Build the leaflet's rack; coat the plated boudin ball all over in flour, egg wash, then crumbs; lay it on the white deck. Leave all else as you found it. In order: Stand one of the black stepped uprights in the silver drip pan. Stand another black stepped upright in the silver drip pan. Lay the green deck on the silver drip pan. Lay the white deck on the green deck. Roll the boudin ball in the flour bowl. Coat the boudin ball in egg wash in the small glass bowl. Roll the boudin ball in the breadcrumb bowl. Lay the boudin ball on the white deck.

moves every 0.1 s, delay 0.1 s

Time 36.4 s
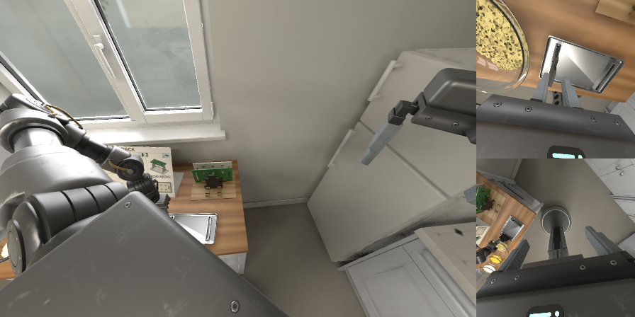C546 R561547290500600500582500443110e582466225 L414671338501600496599499512025e376550340 E534546

L510487528493481497500
L511490528494481495500
L513491527496481494500
L514491527498480493503
L516492525499480492500
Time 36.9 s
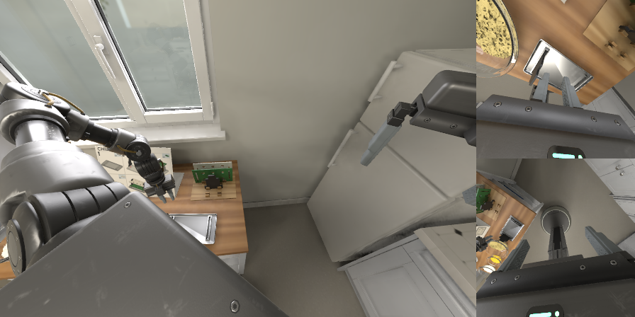C546 R561547290500600500582500443110e583466225 L419666351511599489591495542025e378549341 E534546

L516493525500481492500
L516493524500482491500
L516494524501482491500
L516494524501481491500
L517495524501481491500
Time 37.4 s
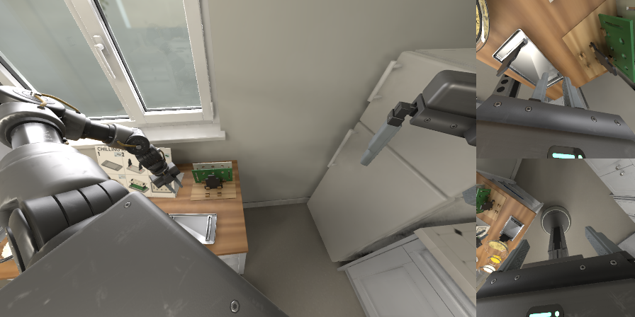C546 R561548290500600500582500443110e582466225 L427663363529596495570483569028e376549339 E534546

L518496525501481492500
L520498525500480493500e492530490
L521500526499480494500
L522503526497480495500
L525507526495480497500
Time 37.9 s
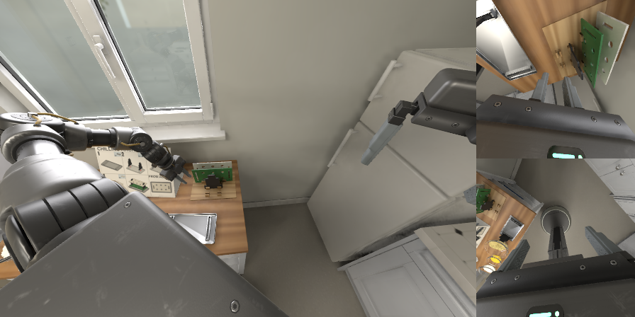C546 R561547290500600500582500443110e582466225 L438661377541591507537477590028e372569333 E534546

L528510526494481499500
L530514525492482501500
L531516523490482502500
L531517521489483503500
L528516519490486503500
